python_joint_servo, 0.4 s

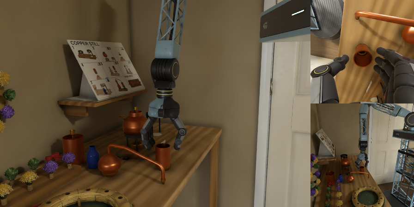R joints 51 64 17 121 -112 15 74, 464 -272 902, 4 0 -100, 100 -9 4, 77, tips 0 -52 176, 30 49 178, 0 49 178, -30 48 178. Torso joints 801. Camera 365 659 1227, 13 -97 -18, -99 -13 -2
arm.servo_j([0.890, 1.112, 0.295, 2.119, -1.961, 0.253, 1.296])
arm.gripper.move(0.077)
arm.move_thumb(0.000, -0.052, 0.176)
arm.move_index(0.030, 0.049, 0.178)
arm.move_middle(0.000, 0.049, 0.178)
arm.move_ring(-0.030, 0.048, 0.178)
torso.move(0.801)

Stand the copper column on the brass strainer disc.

arm.servo_j([0.915, 1.164, 0.318, 2.092, -2.009, 0.287, 1.316])
arm.gripper.move(0.074)
arm.move_thumb(0.000, -0.050, 0.176)
arm.move_index(0.030, 0.047, 0.178)
arm.move_middle(0.000, 0.047, 0.178)
arm.move_ring(-0.030, 0.047, 0.178)
